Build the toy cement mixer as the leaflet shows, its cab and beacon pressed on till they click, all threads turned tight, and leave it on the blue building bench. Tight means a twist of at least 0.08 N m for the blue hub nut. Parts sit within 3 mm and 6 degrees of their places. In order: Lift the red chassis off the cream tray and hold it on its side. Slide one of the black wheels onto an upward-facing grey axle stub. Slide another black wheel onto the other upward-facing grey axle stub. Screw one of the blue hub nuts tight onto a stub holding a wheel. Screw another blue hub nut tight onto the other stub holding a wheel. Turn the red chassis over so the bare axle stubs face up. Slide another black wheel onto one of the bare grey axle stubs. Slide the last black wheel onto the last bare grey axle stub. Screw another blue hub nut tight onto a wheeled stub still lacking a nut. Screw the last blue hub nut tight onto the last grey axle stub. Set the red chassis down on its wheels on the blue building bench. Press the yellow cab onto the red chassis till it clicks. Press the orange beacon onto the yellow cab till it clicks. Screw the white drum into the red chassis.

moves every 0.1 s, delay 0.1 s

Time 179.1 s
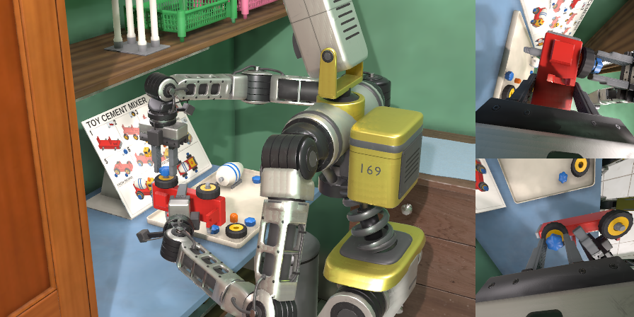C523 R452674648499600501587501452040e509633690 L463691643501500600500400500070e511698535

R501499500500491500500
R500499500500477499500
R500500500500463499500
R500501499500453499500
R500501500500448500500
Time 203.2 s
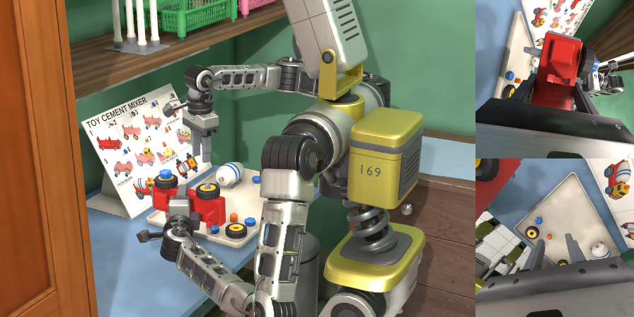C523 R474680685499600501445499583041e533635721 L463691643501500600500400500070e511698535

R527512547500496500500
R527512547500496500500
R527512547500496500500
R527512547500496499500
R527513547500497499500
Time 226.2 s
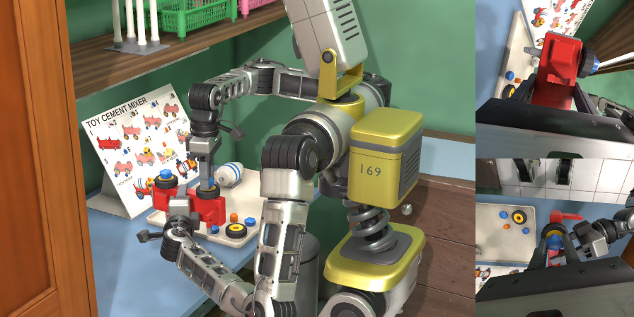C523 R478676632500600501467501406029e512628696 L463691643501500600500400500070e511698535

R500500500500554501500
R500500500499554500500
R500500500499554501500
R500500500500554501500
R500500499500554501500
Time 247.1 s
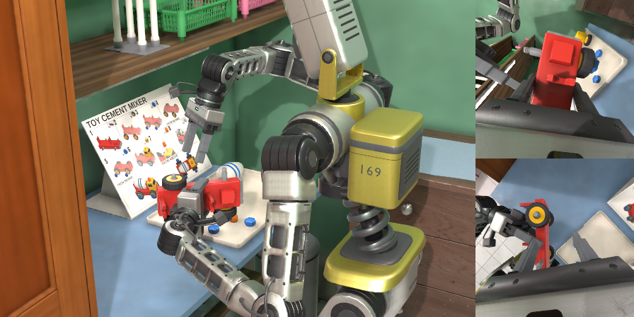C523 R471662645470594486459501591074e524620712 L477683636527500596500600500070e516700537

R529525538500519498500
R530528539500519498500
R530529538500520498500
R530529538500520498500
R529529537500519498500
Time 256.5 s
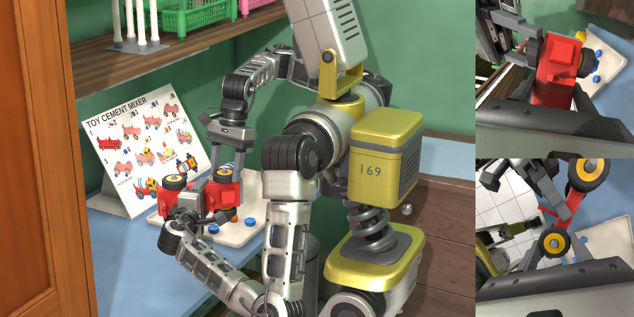C523 R489673637485597481422500562056e525623714 L477683636527500596500600500070e516700537

R500500500500500500500
hold
R500494500
R500484500
R498474506501501499500
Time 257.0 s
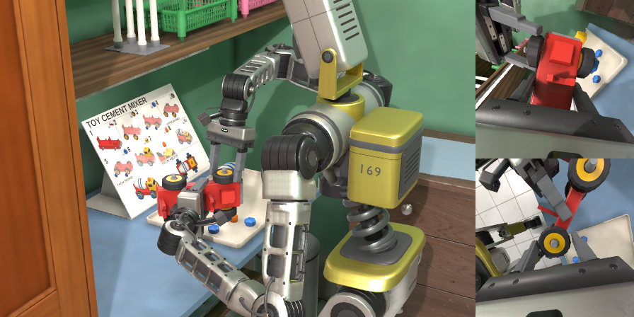C523 R489673637485597481422500562063e525623714 L477683636527500596500600500070e516700537

R495468516502502498500
R491475530503502498500
R487494543503503498500
R486514547503504497483
R487530543504504496500
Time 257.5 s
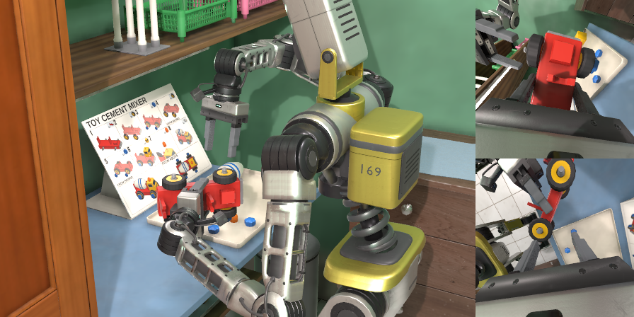C523 R485661649487598485424500565063e530618718 L477683635527500596500600500070e516700537

R490540533504503496500
R493548522504503497500
R496553514504504497500
R499555509504504497500
R499555507504503497500
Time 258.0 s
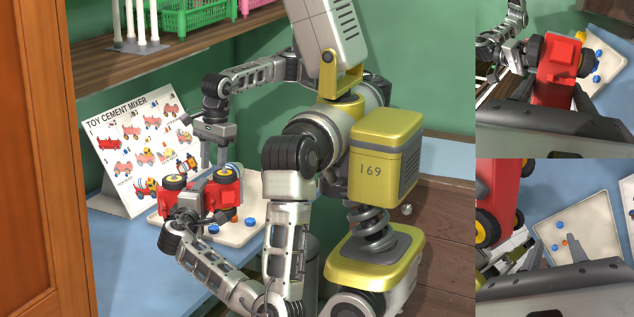C523 R480683665494599492428501570046e533629722 L477683636527500596500600500070e516700537

R499555506504503497500e495523495
R499552505503503498500e494520494 Le502502503
R500546504503503498500
R501536503502502498500
R500525502501502499500 L500499500
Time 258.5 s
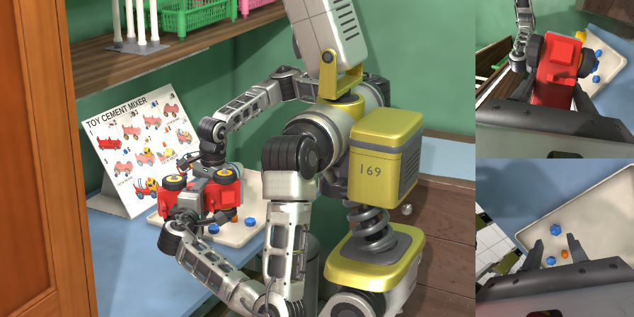C523 R480712668499600499433500574046e530641719 L477683636527500596500600500070e516700538

R500515501501501500500
hold
hold
hold
hold
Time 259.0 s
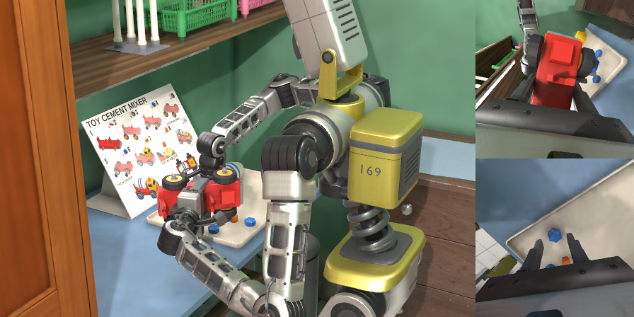C523 R480719669500600500434500575046e530644717 L477683636527500596500600500070e516700538

R500505500
R500511500
R500515500
R500514499
R500512500
R500508500
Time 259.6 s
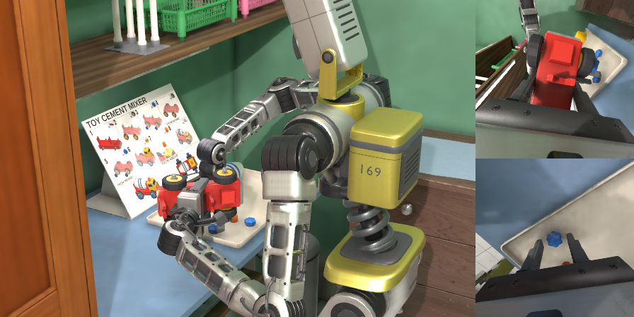C523 R480724669500600500434500575046e529647716 L477683636527500596500600500070e516700538

hold
hold
R500500500500501500460
R500500500500501500460
R500500500500500500460
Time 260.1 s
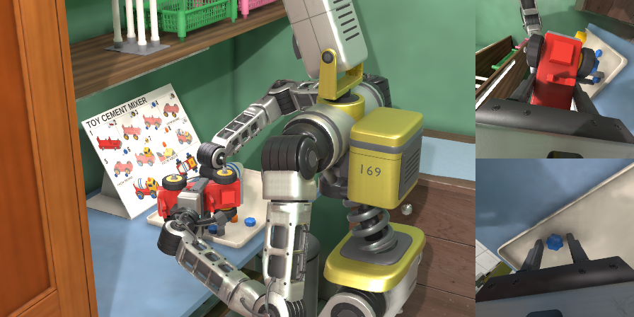C523 R480726669500600500434500575046e529648716 L477683636527500596500600500070e516700538

R500500500500500500490
R500499500500500500490
R500493500500500500490
R500485500500499500500
R500475500500498500500
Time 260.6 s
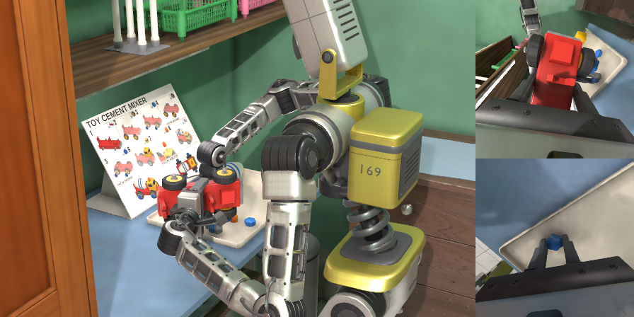C523 R480725669500600500434500575029e529648716 L477683636527500596500600500070e516700538

R500465500500495500500
R500456500500490500500
R500450500500487499500
R499448498500485499500
R498449495500483500500
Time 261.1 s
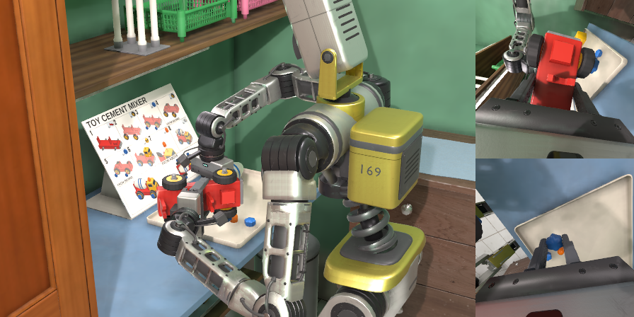C523 R480703669500600500423500564029e530638719 L477683636527500596500600500070e516700538

R495450490500483500500
R492452484500483500500
R489454479500483499500
R488456476500484500500
R486457474500484500500
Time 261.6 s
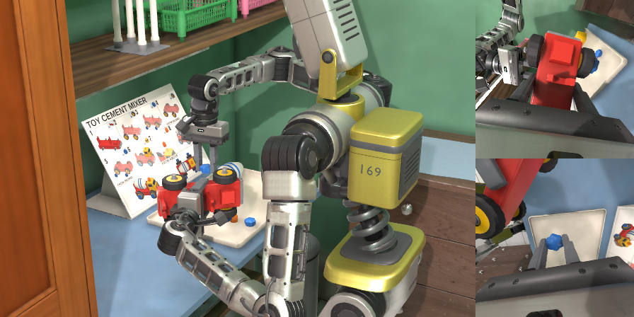C523 R475675660500600500406500534029e524623713 L477683636527500596500600500070e516700538

R486458473500484500500
R485462470500483500500
R483467468500482500500
R481479465500482500500
R480492462500483501500
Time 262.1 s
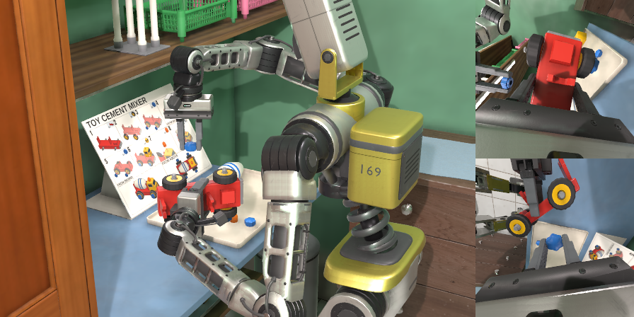C523 R467657645501600500400501506029e516615700 L477683636527500596500600500070e516700538

R482506464500485501500
R484514469500487501500
R490517480500490500500
R495514490499494500500
R498508497499497501500
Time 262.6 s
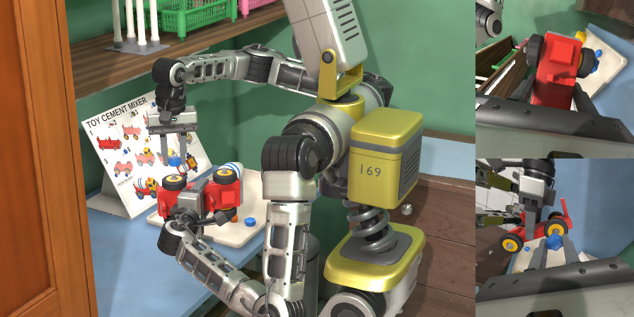C523 R460662630501600500402501482029e508616682 L477683635527500596500600500070e516700538

hold
hold
hold
R500503501
R500506501501500499500
R500507501
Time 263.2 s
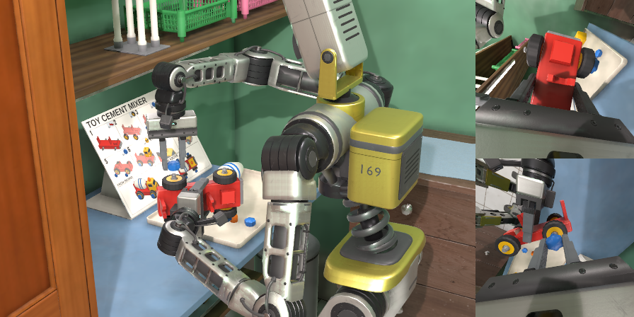C523 R459664630500600500402500480029e508617682 L477683636527500596500600500070e516700538

R500505500
R500504500
R500503500
R500503500
R500503500
